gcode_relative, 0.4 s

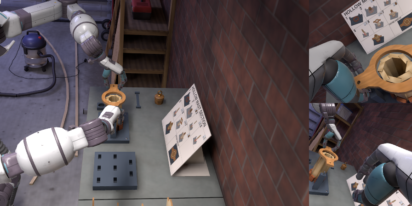R 705 -261 325, 16 47 -87, 29 82 50, 27, tips 22 34 153, 30 81 155, 6 81 155. L 654 189 220, 1 -3 -100, -99 -11 0, 35, tips 22 -29 153, 30 -86 154, 5 -84 154. Base. Camera 821 -1391 1273, 3 81 -59, 100 2 8

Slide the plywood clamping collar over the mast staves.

T1 G91 G1 X0.0 Y0.0 Z0.0 A0.0 B0.0 C0.0 S26.9
T2 G91 G1 X-0.3 Y1.1 Z-11.6 A-1.3 B-0.3 C0.0 S20.1
